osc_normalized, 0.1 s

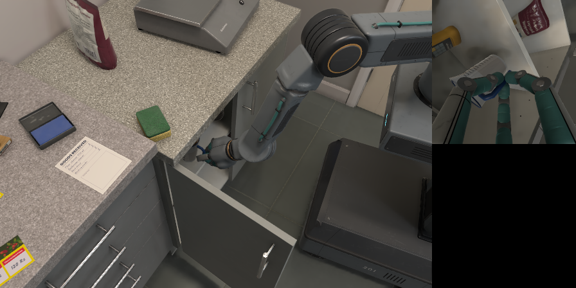R 634 279 543, 65 -15 -75, -18 92 -34, 5, tips 0 -9 146, 9 5 146, -10 6 146. Camera 358 863 1467, 23 -55 -80, -92 -38 0

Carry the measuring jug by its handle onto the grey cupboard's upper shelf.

[0.064, -0.015, -0.059, -0.001, 0.002, 0.014, 1.00, 0.000, 0.000, 0.000, 0.000, 0.000, 0.000, 0.000, 0.000, 0.000]
